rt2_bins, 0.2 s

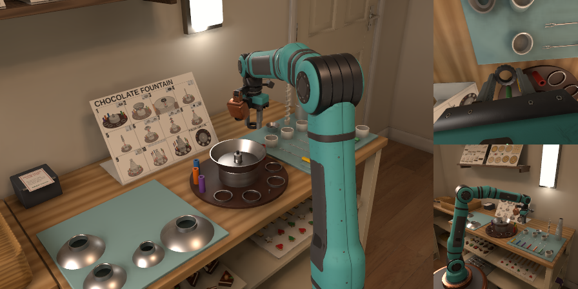R 583 -434 104, 0 -1 -100, -100 6 0, 44. Camera -136 676 729, 56 -69 -47, -79 -61 -5

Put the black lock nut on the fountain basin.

0 117 160 140 129 127 153 176
